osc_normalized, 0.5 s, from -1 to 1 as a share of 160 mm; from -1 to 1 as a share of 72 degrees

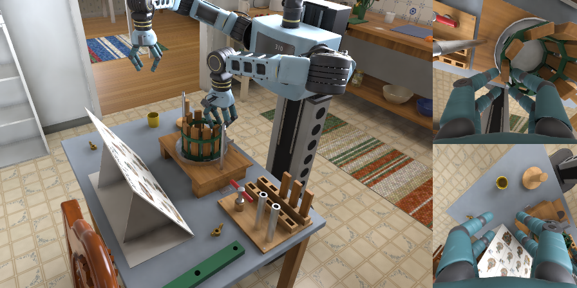R 503 -248 291, 0 0 -100, -81 59 0, 36, tips 19 -26 131, 19 26 131, -19 26 131, -19 -26 131. L 402 89 187, -1 2 -100, 32 -95 -2, 18, tips 19 17 130, 19 -17 131, -19 -14 130, -19 14 130. Base. Camera 908 786 734, -47 -66 -59, -83 56 4

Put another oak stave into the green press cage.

[0.000, 0.000, 0.000, 0.000, 0.000, 0.000, 0.35, 0.000, 0.000, 0.000, 0.000, 0.000, 0.000, 0.000, 0.000, 0.000, 0.000, 0.000, 0.000, -0.093, 0.078, 0.195, 0.001, 0.001, 0.066, 0.62, 0.000, 0.007, 0.003, 0.000, -0.007, 0.001, 0.000, -0.007, 0.002, 0.000, 0.009, 0.003, 0.000, 0.000, 0.000]
